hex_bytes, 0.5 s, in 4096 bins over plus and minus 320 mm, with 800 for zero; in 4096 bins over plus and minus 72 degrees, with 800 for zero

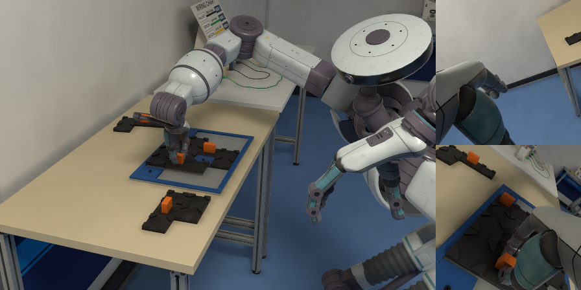R -122 716 1435, 1 100 4, 26 -4 97, 13, tips 22 40 153, 29 74 154, 6 73 155. L 247 456 717, 0 100 0, 100 0 0, 119, tips 21 14 152, 30 -130 154, 6 -130 154. Base. Camera 761, 1 42 91, 100 -2 0

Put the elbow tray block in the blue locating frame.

804803844800800800FFF800800800800800800800800800800800800800800800000800800800800800800800800800800800800
